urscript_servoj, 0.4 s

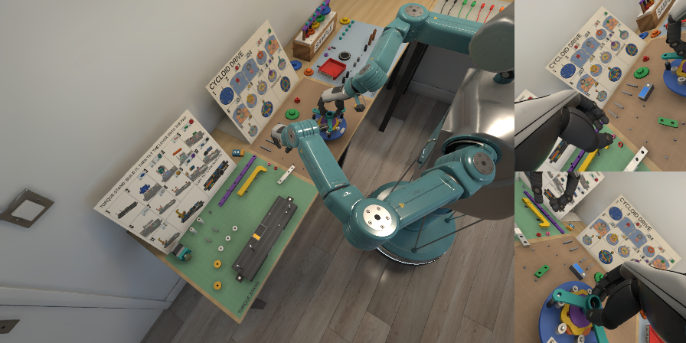R joints 107 1 -91 96 57 -87 89, 512 87 113, 1 0 -100, 99 12 1, 22, tips 14 24 124, 24 62 125, 6 62 125. L joints 125 66 -108 104 85 -56 23, 571 318 143, -1 0 -100, -95 30 1, 16, tips 15 -31 125, 24 -63 126, 7 -63 126. Torso joints 210. Base. Camera 283 739 916, 36 -33 -87, -83 -55 -13
servoj([1.8698, 0.0260, -1.5889, 1.6714, 0.9894, -1.5256, 1.5478]) # right
rq_move(195) # right
set_thumb([0.014, 0.024, 0.124]) # right
set_index([0.024, 0.062, 0.125]) # right
set_middle([0.006, 0.062, 0.125]) # right
servoj([2.1755, 1.1579, -1.8869, 1.8171, 1.4912, -0.9739, 0.4039]) # left
rq_move(211) # left
set_thumb([0.015, -0.031, 0.125]) # left
set_index([0.024, -0.063, 0.126]) # left
set_middle([0.007, -0.063, 0.126]) # left
set_torso([0.210])
set_base([0.000, 0.000, 0.0000])

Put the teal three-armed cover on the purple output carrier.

servoj([1.8607, 0.0273, -1.5954, 1.6742, 0.9791, -1.5215, 1.5527]) # right
rq_move(235) # right
set_thumb([0.015, 0.036, 0.121]) # right
set_index([0.023, 0.056, 0.124]) # right
set_middle([0.006, 0.057, 0.123]) # right
set_base([0.000, 0.000, -0.0001])
